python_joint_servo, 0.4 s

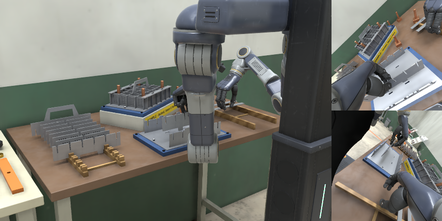R joints 43 41 -30 79 62 -115 -82, 457 -274 76, -1 0 -100, 1 100 0, 32, tips 15 23 125, 23 70 125, 6 70 125, -10 40 67, -22 39 60. L joints -52 21 10 115 -25 -108 28, 383 -3 107, -8 -1 -100, -100 1 8, 0, tips 15 -41 124, 24 -52 125, 7 -52 124, -10 -42 57, -19 -36 60. Torso joints 611. Base. Camera -590 766 505, 79 -54 -30, -56 -83 0
right.servo_j([0.758, 0.719, -0.530, 1.376, 1.085, -2.013, -1.437])
right.gripper.move(0.032)
right.move_thumb(0.015, 0.023, 0.125)
right.move_index(0.023, 0.070, 0.125)
right.move_middle(0.006, 0.070, 0.125)
right.move_ring(-0.010, 0.040, 0.067)
right.move_little(-0.022, 0.039, 0.060)
left.servo_j([-0.909, 0.365, 0.174, 2.014, -0.441, -1.881, 0.485])
left.gripper.move(0.000)
left.move_thumb(0.015, -0.041, 0.124)
left.move_index(0.024, -0.052, 0.125)
left.move_middle(0.007, -0.052, 0.124)
left.move_ring(-0.010, -0.042, 0.057)
left.move_little(-0.019, -0.036, 0.060)
torso.move(0.611)
base.move(0.000, 0.000, 0.000)

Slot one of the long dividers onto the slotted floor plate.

right.servo_j([0.758, 0.719, -0.529, 1.375, 1.085, -2.013, -1.439])
right.move_thumb(0.015, 0.023, 0.124)
right.move_index(0.023, 0.071, 0.125)
right.move_ring(-0.011, 0.040, 0.066)
right.move_little(-0.021, 0.039, 0.060)
left.servo_j([-0.915, 0.284, 0.175, 1.988, -0.418, -1.789, 0.538])
left.move_thumb(0.021, -0.078, 0.101)
left.move_index(0.018, -0.031, 0.115)
left.move_middle(0.004, -0.036, 0.114)
left.move_ring(-0.011, -0.042, 0.057)
left.move_little(-0.018, -0.036, 0.060)
